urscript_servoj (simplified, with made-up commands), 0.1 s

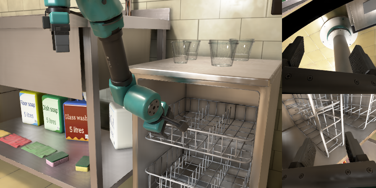R joints -32 101 66 -13 -24 76, 641 309 525, 45 64 -62, -36 -50 -78, 62. L joints 24 31 139 95 -18 -102, 306 329 789, 0 0 -100, 32 -95 0, 94. Camera 494 -497 833, 8 97 -23, 100 -8 0
right: servoj([-0.5510, 1.7700, 1.1511, -0.2254, -0.4234, 1.3188])
right: rq_move(87)
left: servoj([0.4255, 0.5366, 2.4274, 1.6540, -0.3183, -1.7844])
left: rq_move(0)

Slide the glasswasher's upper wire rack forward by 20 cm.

right: servoj([-0.5523, 1.7781, 1.1322, -0.2278, -0.4140, 1.3205])
